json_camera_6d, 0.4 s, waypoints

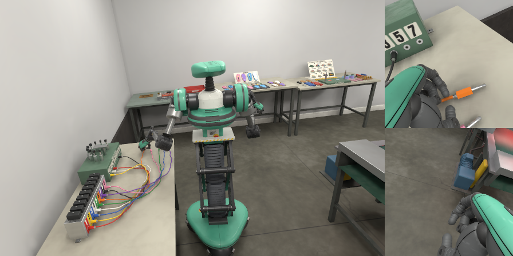R 557 -127 1979, -1 74 68, 100 6 -6, 7, tips 18 31 106, 18 63 108, 6 43 74, -10 40 66, -22 39 60. L -402 185 1963, 8 73 68, 99 -11 1, 7, tips 17 -31 106, 18 -63 108, 6 -43 74, -10 -40 66, -21 -39 59. Base. Camera 1766, -9 -91 -40
{"right": {"position": [0.557, -0.127, 1.979], "rotation": [0.084, -0.675, 0.733, 0.996, 0.061, -0.058], "gripper": 0.007, "thumb": [0.018, 0.031, 0.106], "index": [0.018, 0.063, 0.108], "middle": [0.006, 0.043, 0.074], "ring": [-0.010, 0.040, 0.066], "little": [-0.022, 0.039, 0.060]}, "left": {"position": [-0.402, 0.185, 1.963], "rotation": [-0.082, -0.678, 0.731, 0.994, -0.112, 0.007], "gripper": 0.007, "thumb": [0.017, -0.031, 0.106], "index": [0.018, -0.063, 0.108], "middle": [0.006, -0.043, 0.074], "ring": [-0.010, -0.040, 0.066], "little": [-0.021, -0.039, 0.059]}, "base": [0.000, 0.000, 0.000]}

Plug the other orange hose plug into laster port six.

{"right": {"position": [0.558, -0.127, 1.980], "rotation": [0.084, -0.674, 0.733, 0.996, 0.062, -0.058], "gripper": 0.007, "thumb": [0.018, 0.031, 0.107], "index": [0.018, 0.063, 0.108], "middle": [0.006, 0.043, 0.074], "ring": [-0.010, 0.040, 0.065], "little": [-0.021, 0.039, 0.060]}, "left": {"position": [-0.418, 0.208, 1.982], "rotation": [-0.009, -0.689, 0.724, 0.995, -0.080, -0.064], "gripper": 0.007, "thumb": [0.017, -0.031, 0.106], "index": [0.018, -0.063, 0.108], "middle": [0.006, -0.044, 0.075], "ring": [-0.010, -0.040, 0.066], "little": [-0.021, -0.039, 0.059]}, "base": [0.000, 0.000, 0.000]}
